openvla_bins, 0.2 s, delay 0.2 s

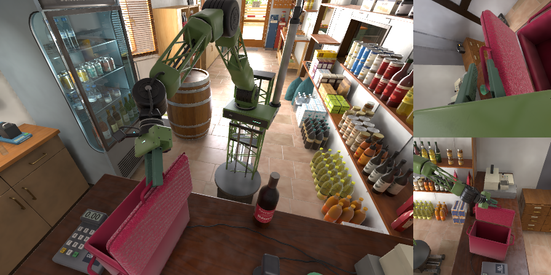R -124 120 446, 13 94 -32, -68 32 66, 22. Base. Camera 796, -1 -79 -61

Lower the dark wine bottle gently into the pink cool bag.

127 120 132 128 128 128 53 128 128 128
